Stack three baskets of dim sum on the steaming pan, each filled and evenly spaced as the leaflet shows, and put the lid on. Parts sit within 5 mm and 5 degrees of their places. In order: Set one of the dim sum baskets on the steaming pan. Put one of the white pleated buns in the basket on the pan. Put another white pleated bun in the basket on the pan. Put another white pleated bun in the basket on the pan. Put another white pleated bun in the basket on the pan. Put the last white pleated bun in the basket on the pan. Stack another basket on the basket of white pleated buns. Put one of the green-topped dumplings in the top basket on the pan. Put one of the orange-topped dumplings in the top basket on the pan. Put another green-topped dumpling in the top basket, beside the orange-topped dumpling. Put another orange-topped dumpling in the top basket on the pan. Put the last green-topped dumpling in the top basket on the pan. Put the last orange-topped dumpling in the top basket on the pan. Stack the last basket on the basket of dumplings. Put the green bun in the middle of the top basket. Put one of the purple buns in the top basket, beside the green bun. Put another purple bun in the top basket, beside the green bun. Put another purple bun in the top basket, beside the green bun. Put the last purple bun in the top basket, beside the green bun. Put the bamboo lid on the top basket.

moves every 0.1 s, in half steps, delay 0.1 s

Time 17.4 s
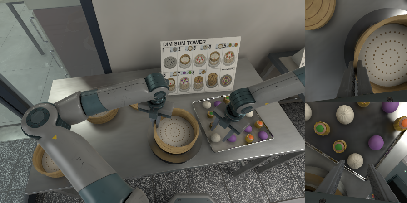C555 R574687334500600500562500422058e648579334 L500674340500600500596500472006e422610308

L504512500
L503512499
L503512499
L503512499
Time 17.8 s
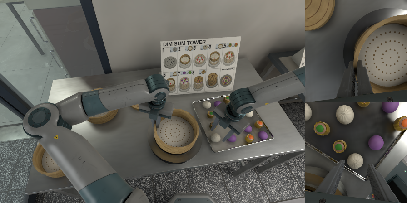C555 R574687334500600500562500422058e648579334 L501676340500600500596500472006e423611308

L503514499500498500524
hold
L501506498
hold
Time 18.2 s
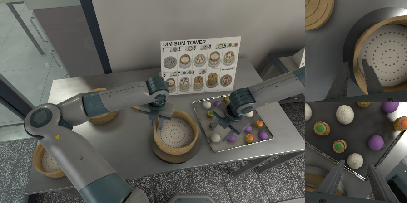C555 R574687334500600500562500422058e648579334 L501678340500600500596500472031e423612309

hold
hold
R501520498
R500540500
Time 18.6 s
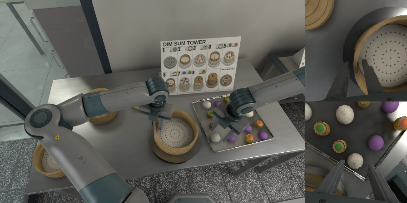C555 R574687334500600500562500422058e648579334 L501679340500600500596500472030e422612308

R500554500
R502554501500500500497
R503544499
R503534497502500501497e492520510 L503496497
